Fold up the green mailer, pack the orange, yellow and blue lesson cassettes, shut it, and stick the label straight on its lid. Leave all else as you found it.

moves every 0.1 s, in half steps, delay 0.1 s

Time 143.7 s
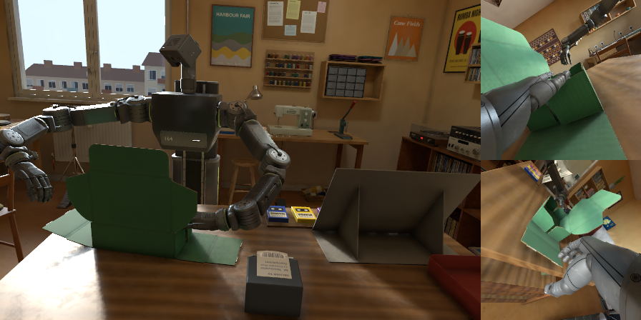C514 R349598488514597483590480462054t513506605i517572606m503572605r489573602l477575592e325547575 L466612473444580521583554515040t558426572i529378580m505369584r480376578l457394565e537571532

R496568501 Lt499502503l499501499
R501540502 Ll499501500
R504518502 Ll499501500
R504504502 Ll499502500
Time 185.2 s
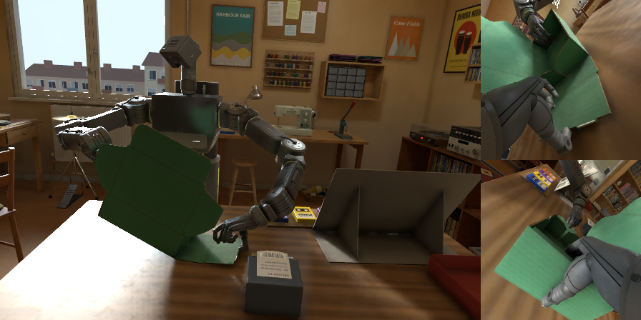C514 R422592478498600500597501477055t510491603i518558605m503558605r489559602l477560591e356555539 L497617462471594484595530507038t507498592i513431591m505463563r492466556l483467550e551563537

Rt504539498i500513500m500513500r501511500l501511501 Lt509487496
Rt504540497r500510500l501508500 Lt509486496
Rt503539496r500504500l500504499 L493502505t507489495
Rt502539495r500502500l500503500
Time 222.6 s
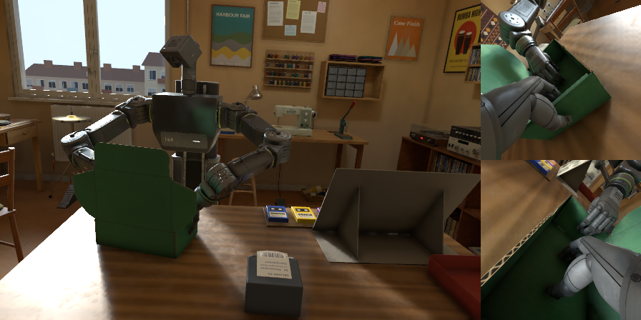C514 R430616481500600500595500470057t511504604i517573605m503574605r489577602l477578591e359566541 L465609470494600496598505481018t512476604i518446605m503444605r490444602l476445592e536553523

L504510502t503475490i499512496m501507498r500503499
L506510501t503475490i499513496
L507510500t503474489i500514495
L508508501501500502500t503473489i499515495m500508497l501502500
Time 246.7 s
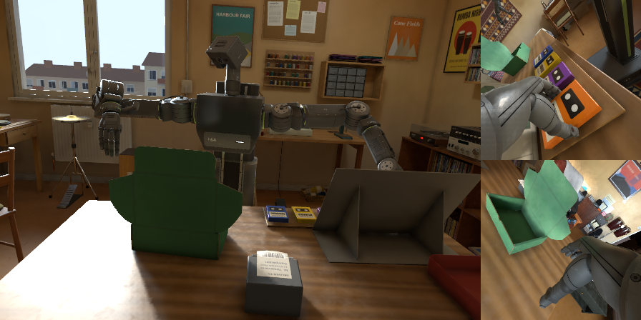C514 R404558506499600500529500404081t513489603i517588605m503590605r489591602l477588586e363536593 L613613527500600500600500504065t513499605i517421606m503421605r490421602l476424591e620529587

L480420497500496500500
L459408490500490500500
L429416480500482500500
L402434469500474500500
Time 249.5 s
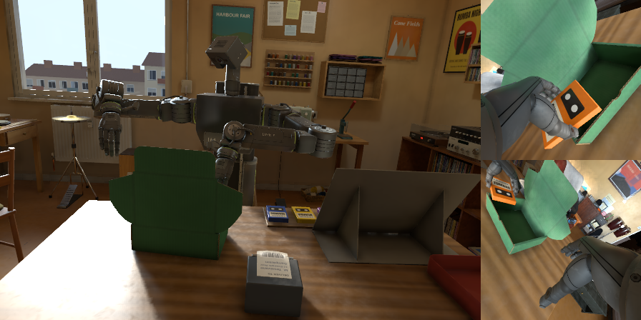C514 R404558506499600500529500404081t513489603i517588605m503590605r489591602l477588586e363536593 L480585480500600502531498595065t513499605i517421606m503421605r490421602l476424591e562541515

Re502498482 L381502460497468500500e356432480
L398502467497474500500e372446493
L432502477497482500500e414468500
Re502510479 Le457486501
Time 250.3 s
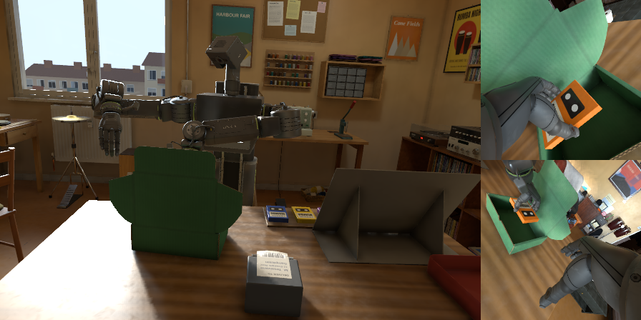C514 R404558506499600500529500404081t513489603i517588605m503590605r489591602l477588586e363537593 L461586474500600501513499599065t514499605i517421606m503421606r490421602l476424591e538530513

hold
Lt499481500
L500520503e503500500
L500552503e493504500
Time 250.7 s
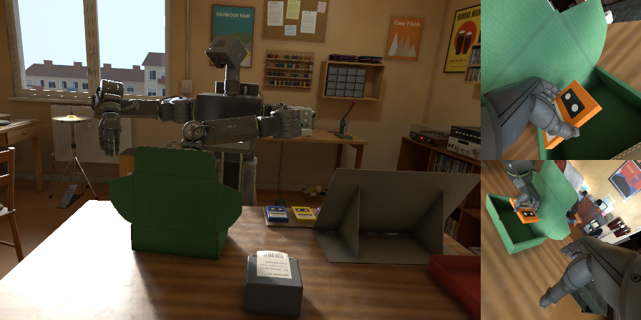C514 R404558506499600500529500404081t513489603i517588605m503590605r489591602l477588586e363537593 L461586474500600500513500599065t514499605i517421606m503421606r490421602l476424591e538530513

L498584501e487526499
L497602502e487544499
L498602504e490564500
Re502500482 L500590503e494564502
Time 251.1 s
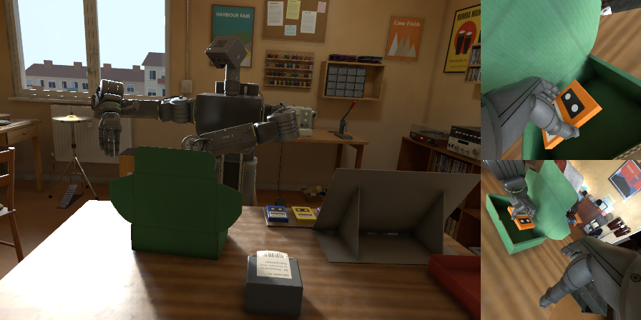C514 R404558506499600500529500404081t513489603i517588605m503590605r489591602l477588586e363537593 L461599474500600500513500599065t514499605i517421606m503421606r490421602l476424591e536533513

L498574504
L500558503
L499546506t498481499
L500530503
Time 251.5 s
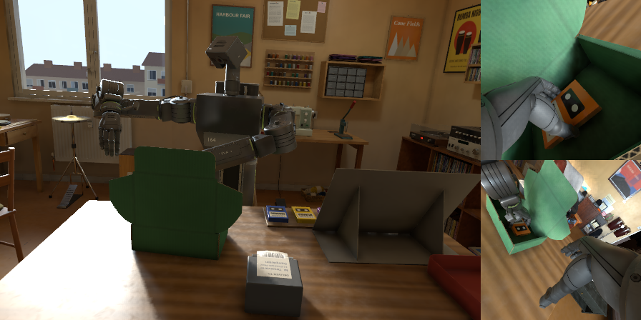C514 R404558506499600500529500404081t513489603i517588605m503590605r489591602l477588586e363536593 L461612474500600500513500599065t513499605i517421606m503421606r490421602l476424591e534543513

L500518503
hold
hold
hold
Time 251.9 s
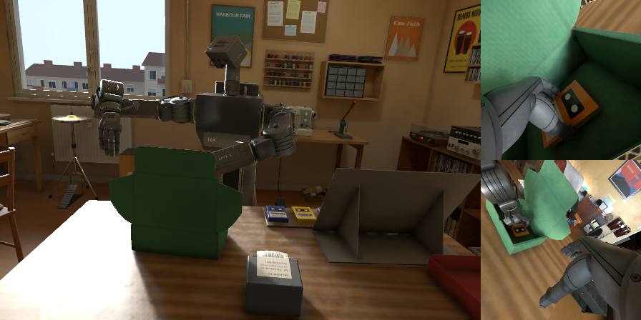C514 R404558506499600500529500404081t513489603i517588605m503590605r489591602l477588586e363536593 L461614474500600500513500599065t512499605i517421606m503421606r490421602l476424591e534545513

Lt500486500i499507500m501505500
Lt500495500i500502500m500502500r500501500
Lt500501500i500499500m500499500r500499500l500499500
Lt500501500i500498500m500498500r500498500
Lt500501500i500498500m500498500r500498500l500498499
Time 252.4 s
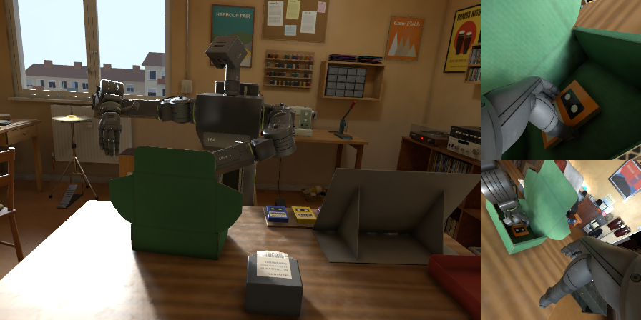C514 R404558506499600500529500404081t513489603i517588605m503590605r489591602l477588586e363536593 L461614474500600500513500599067t513500604i517420606m503421606r490421602l476423591e534545513

Lt500502500i500498500m500497500r500497500l500497499
Lt500506500i500497500m500495500r500494500l500494497
Li500496500l500492496
hold
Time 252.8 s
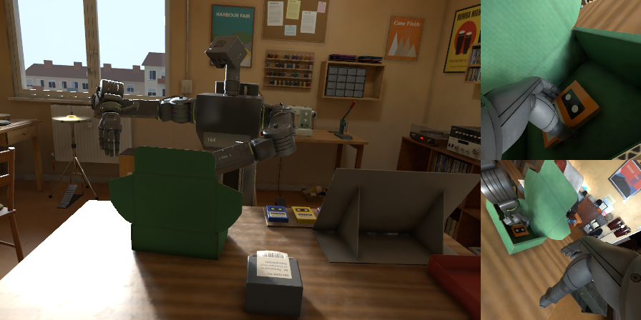C514 R404558506499600500529500404081t513489603i517588605m503590605r489591602l477588586e363536593 L461614474500600500513500599074t512504604i517417606m503417606r490417602l477421590e534545513

Ll499495497
L498496504
L498468504l499496498
L497432502
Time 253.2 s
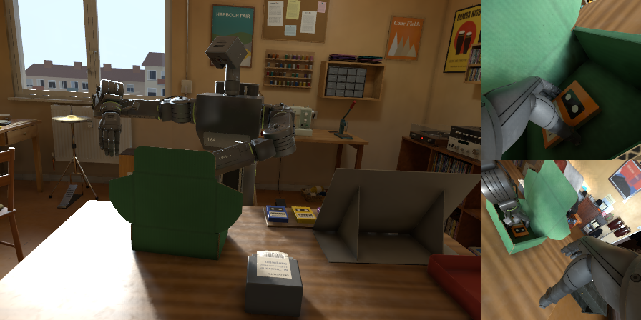C514 R404558506499600500529500404081t513489603i517588605m503590605r489591602l477588586e363536593 L461614474500600500513500599080t512507604i517414605m503414606r490414602l477418589e534544513

L498396501e518442494
Re504506482 L502376503500502500500e522428497
L520376515500510500500e545422497
L544388527502518499500e571412503
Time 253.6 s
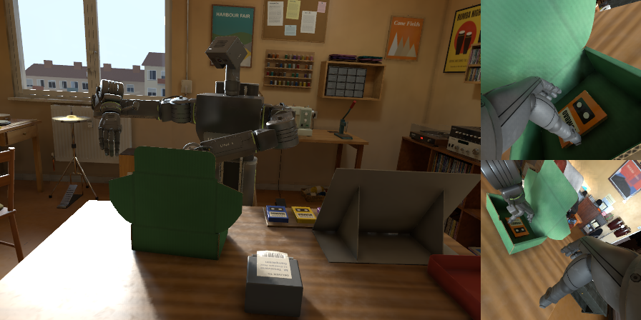C514 R404558506499600500529500404081t513489603i517588605m503590605r489591602l477588586e363537593 L461600474500600500514500599080t512507604i517414605m503414606r490414602l477416588e536537513

L577424543500530497500e607426509
L604458556500540497500e636448518
L618486566502546499500e657488528
L623498569502548499500
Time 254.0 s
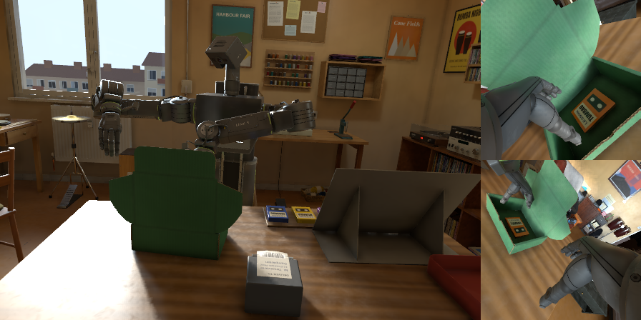C514 R404558506499600500529500404081t513489603i517588605m503590605r489591602l477588586e363537593 L474585480500600499531501595080t512507604i517414605m503414606r490414602l477416588e558523515

L623502569502548499500
L625502568502548499500
L625502568502550499500
L625502568502550499500
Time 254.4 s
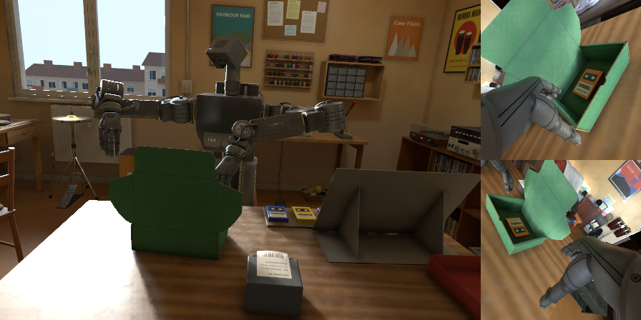C514 R404558506499600500529500404081t513489603i517588605m503590605r489591602l477588586e363537593 L493584490500600499553501585080t512507604i517414605m503414606r490414602l477416588e578524521

L625504568503550498500
L623502569503548498500e624518625
L623502569502548499500e609524636
L623502569502548499500
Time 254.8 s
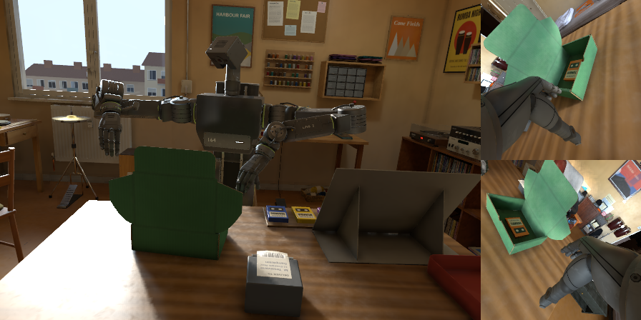C514 R404558506499600500529500404081t513489603i517588605m503590605r489591602l477588586e363537593 L514584500500600499575500567080t512507604i517414605m503414606r490414602l477416588e601527539

L623504569502550499500
L622504568503550500500
L622504568503550500500
L622506568503550500500
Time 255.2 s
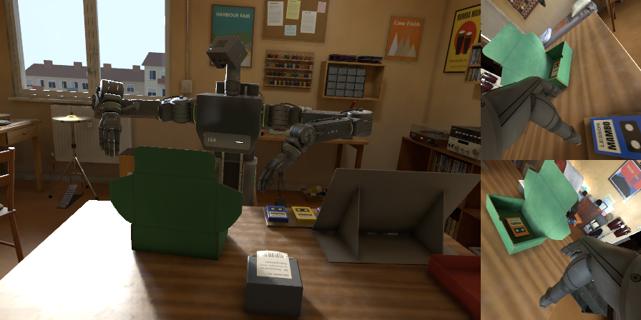C514 R404558506499600500529500404081t513489603i517588605m503590605r489591602l477588586e363537593 L535585511500600499590500543080t512507604i517414605m503414606r490414602l477416588e616534564

L622506568502550499500
L616510567502548499500
L594530553502538499500e502530572
L564548538502526499500
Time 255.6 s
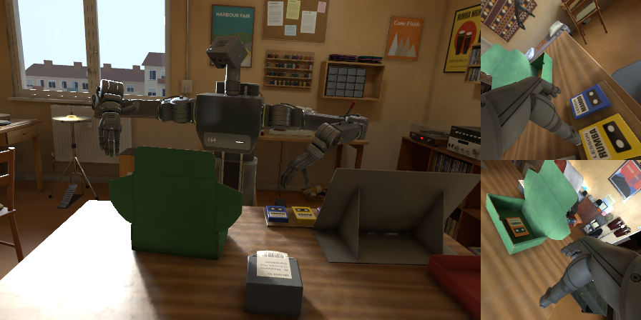C514 R404558506499600500529500404081t513489603i517588605m503590605r489591602l477588586e363537593 L555585522500600499599500517080t512507604i517414605m503414606r490414602l477416588e620541585

L534546520502514499500
hold
hold
hold
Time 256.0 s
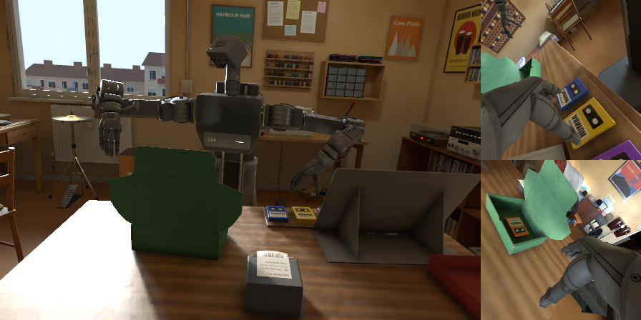C514 R404558506499600500529500404081t513489603i517588605m503590605r489591602l477588586e363537593 L564592526500600500600500505080t512507604i517414605m503414606r490414602l477416588e620544592

hold
L501540504
L502580503500502500500
L502602503
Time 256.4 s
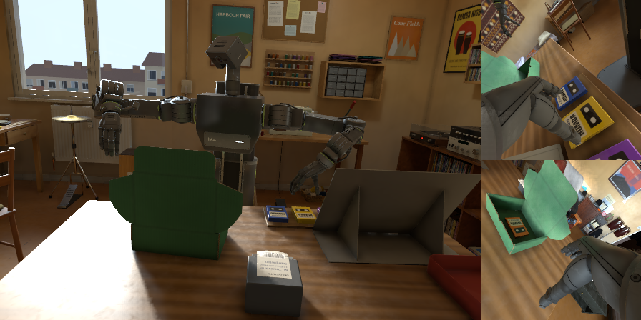C514 R404558506499600500529500404081t513489603i517588605m503590605r489591602l477588586e363537593 L564597526500600500600500505080t512507604i517414605m503414606r490414602l477416588e620543591

L501596504
L501576504
L499558506e500486466
L498536504
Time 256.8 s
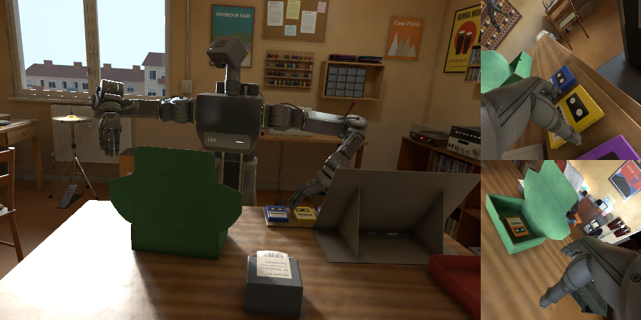C514 R404558506499600500529500404081t513489603i517588605m503590605r489591602l477588586e363537593 L565611527500600500600500504080t512507604i517414605m503414606r490414602l477416588e620542587

hold
hold
Lt500497500i500501500m500502500r500503500l500503501
Lt500494500i500503500m500504500r500505500l500505502
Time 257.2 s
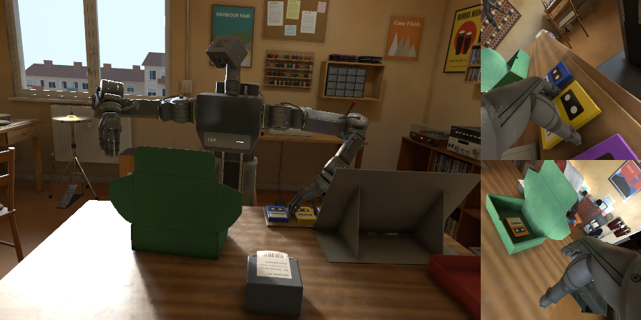C514 R404558506499600500529500404081t513489603i517588605m503590605r489591602l477588586e363537593 L565614527500600500600500504080t512507604i517414605m503414606r490414602l477416588e620541586

Li500503500m500504500l500505502
Lt500495500i500504500m500504500r500505500l500506502
Lt500495500i500504500m500504500r500505500l499505501
Lt500494500i500504500m500504500r500505500l499505500
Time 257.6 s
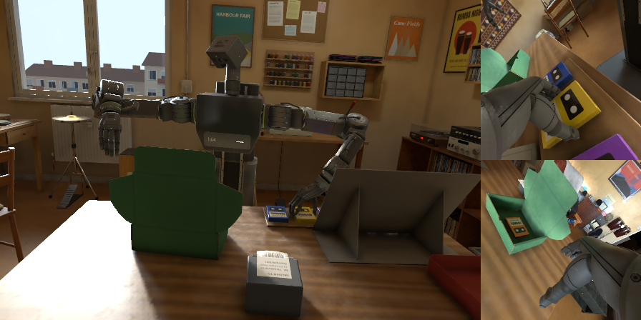C514 R404558506499600500529500404081t513489603i517588605m503590605r489591602l477588586e363537593 L565614527500600500600500504069t513501604i517419606m503419605r490420602l478426592e620541586

Lt500499500i500501500m500505500r499500500
Lt500495501m500501500r500501500l500494498
Lt500487501i500504501m500501500
Lt500479500i500508501m500503500r500503500
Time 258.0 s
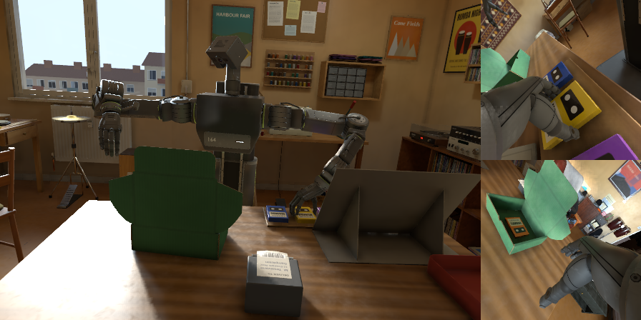C514 R404558506499600500529500404081t513489603i517588605m503590605r489591602l477588586e363537593 L565614527500600500600500504067t513500605i517420606m503420605r489421602l477424591e620541586

Lt500479500i500510501m500505500l500499500
hold
hold
L497476502m501506500
L496450501t499482499
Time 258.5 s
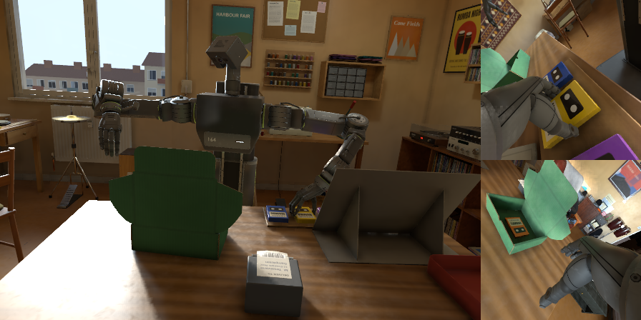C514 R404558506499600500529500404081t513489603i517588605m503590605r489591602l477588586e363537593 L565613527500600500600500504065t513498605i517420606m503420605r489420602l477423591e620541586

L481420494500494500500
L462404485502486499500
L435410470502474499500
L411422458500466500500
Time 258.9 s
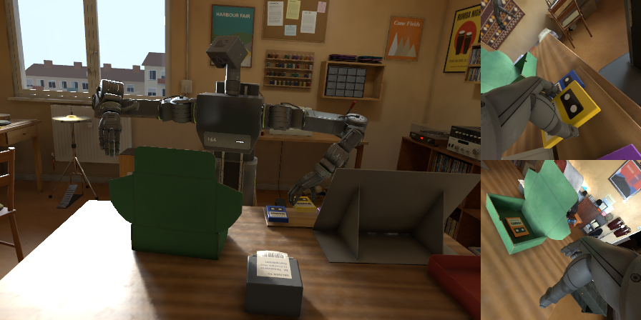C514 R404558506499600500529500404081t513489603i517588605m503590605r489591602l477588586e363537593 L560598524501600500599499511065t513498605i517420606m504420605r489420602l477423591e620540587

L392436449500460500500
L386442446498458501500
L382448444498456501500
L379456444498454501500
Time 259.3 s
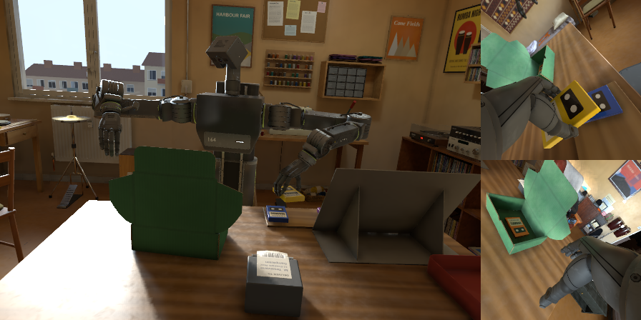C514 R404558506499600500529500404081t513489603i517588605m503590605r489591602l477588586e363537593 L545589516501600501595498531065t513498605i517420606m504420605r489420602l477423591e619538576

L375470442500452503500e447462363
L371484440498452501500e433458358
L371494440497452502500
L371500440497452502500
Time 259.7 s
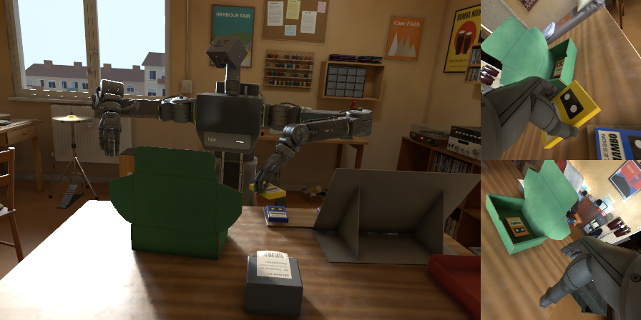C514 R404558506499600500529500404081t513489603i517588605m503590605r489591602l477588586e363537593 L522584504501600501581498558065t513498605i517421606m504420605r489420602l477423591e608530547

L371504440497450502500
L371506440498450501500
L370506438498450501500e368494395
L370506438498452501500e359496409
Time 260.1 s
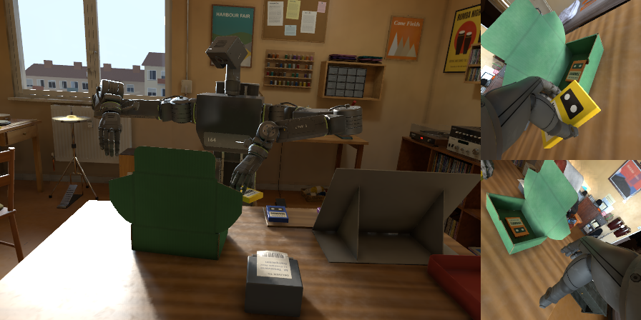C514 R404558506499600500529500404081t513489603i517588605m503590605r489591602l477588586e363537593 L501585494501600502562498579065t513498605i517421606m504420606r489420602l477423591e587527527

L373506439497452500500e355498424
L373506439497452500500e350506438
L373506439496450501500e345510451
L374508440497452500500e341502466
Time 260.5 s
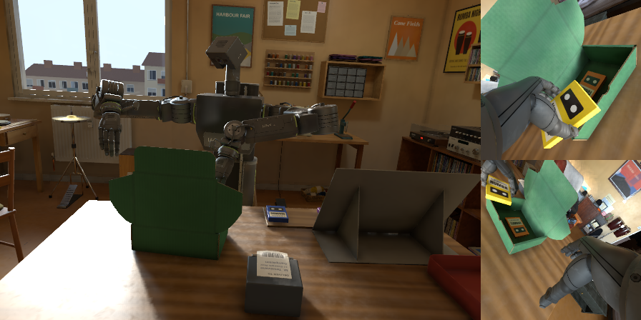C514 R404558506499600500529500404081t513489603i517588605m503590605r489591602l477588586e363537593 L480585483501600502537498593065t513498605i517421606m504420605r489420602l477423591e562527515

L384506445497456500500e350494482
L400504453497462500500e368496494
L435502470496474501500
hold
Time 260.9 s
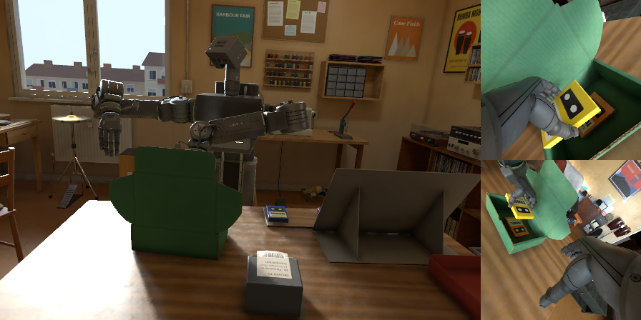C514 R404558506499600500529500404081t513489603i517588605m503590605r489591602l477588586e363537593 L464586475501600502517498599065t513498605i517421606m504420605r489420602l477423591e543526513

L490504497m500506500r501504501
hold
hold
hold
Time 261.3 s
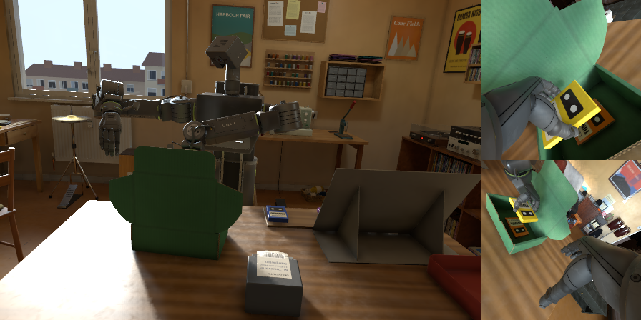C514 R404558506499600500529500404081t513489603i517588605m503590605r489591602l477588586e363536593 L462586474500600500513500599065t513498605i517421606m503420606r490420602l477423591e537526513

Lr500503500
L500504503
L498530501
L498560501
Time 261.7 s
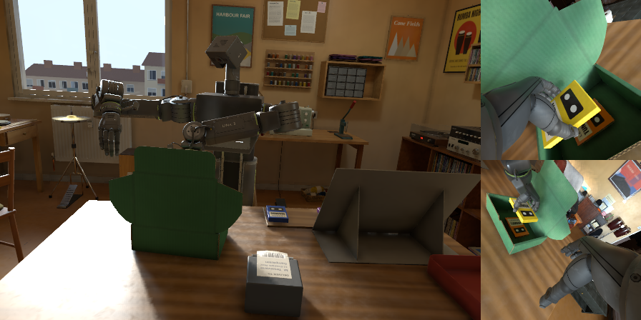C514 R404558506499600500529500404081t513489603i517588605m503590605r489591602l477588586e363536593 L462587474500600500514500599065t513498605i517421606m503420606r490420602l477423591e537526513

L498582501
L500588503e493552497
L499580506e492544499
L499570506
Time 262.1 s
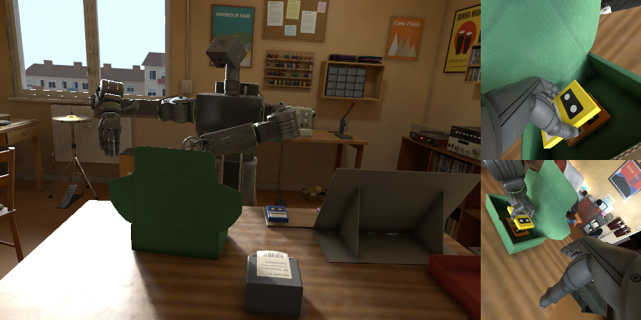C514 R404558506499600500529500404081t513489603i517588605m503590605r489591602l477588586e363536593 L462601474500600500514500599065t513498605i517421606m503420606r490420602l477423591e535534513

L498554504
L498544504
L498530501
L500524503
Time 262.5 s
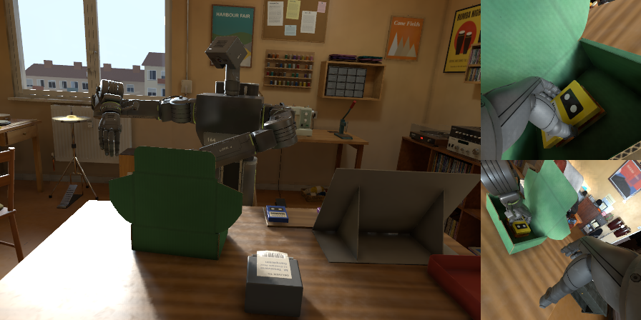C514 R404558506499600500529500404081t513489603i517588605m503590605r489591602l477588586e363537593 L462608474500600500514500599065t513498605i517421606m503420606r490420602l477423591e534538513

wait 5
L500502503
L500504503
hold
hold
Lt500491500i500505500m500503500r500502500
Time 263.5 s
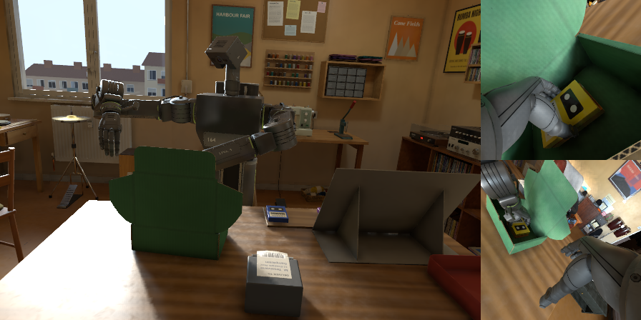C514 R404558506499600500529500404081t513489603i517588605m503590605r489591602l477588586e363537593 L462611474500600500514500599067t513500604i517420605m503420605r490420603l477423591e534540513

Lt500501500i500501500m500501500r500500501
Li500499500m500499500r500499500l500499500
Lt500501500i500498500m500498500r500498500l500498499
Lt500501500i500497500m500497500r500497500l500497499
Lt500502500i500497500m500497500r500497500l500496499
Lt500507500i500495500m500495500r500495500l499492496
Li500498500m500497500
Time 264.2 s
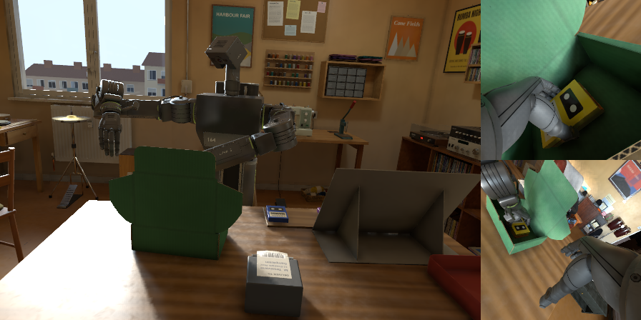C514 R404558506499600500529500404081t513489603i517588605m503590605r489591602l477588586e363537593 L462611474500600500514500599075t513503604i518415605m503416606r490416603l477421590e534540513

Li500499500
Ll499496498
L500484503
L500452503
Re503500480 L500416503e516450498
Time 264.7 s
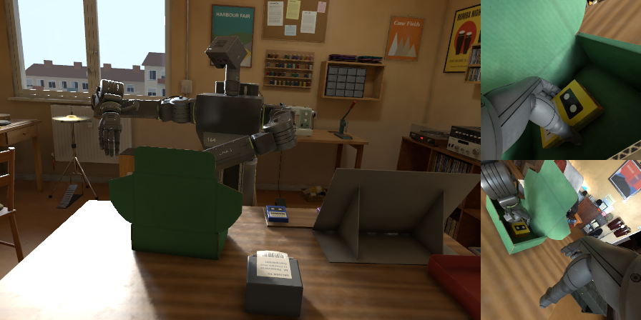C514 R404558506499600500529500404081t513489603i517588605m503590605r489591602l477588586e363537593 L462610474500600500514500599081t513508604i518414605m503414606r490413602l477417588e535539513

L501386504500502500500e522432499
L516384516502510499500
L539398531502522499500
L564430545502534499500
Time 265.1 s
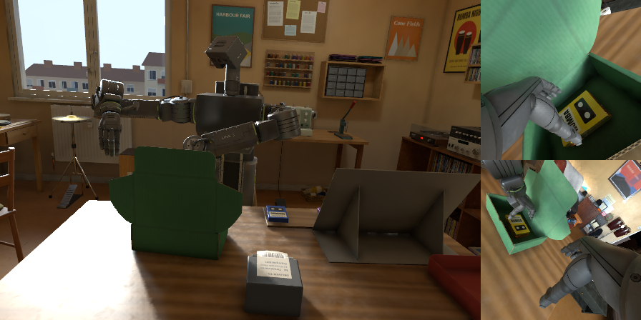C514 R404558506499600500529500404081t513489603i517588605m503590605r489591602l477588586e363537593 L462594474500600500515500599081t513508604i518414605m503414606r490413602l477417588e538530513

L581462555500542500500
L589486562500546500500e630484520
L591496565502548499500
L591500565502548499500
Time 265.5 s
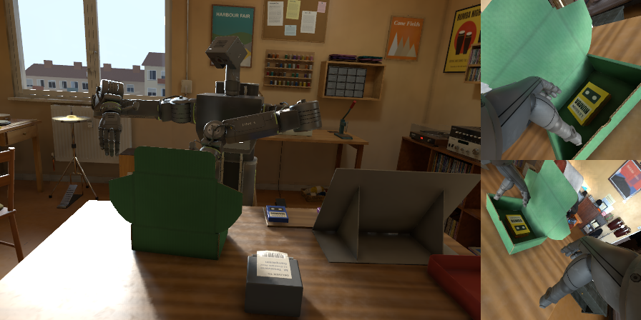C514 R404558506499600500529500404081t513489603i517588605m503590605r489591602l477588586e363537593 L474585482500600499536501593081t513508604i518414605m503414606r490413602l477417588e556524514

L591502565502548499500
L591504565502548499500
L591504565502548499500
L591502565502548499500e609502570
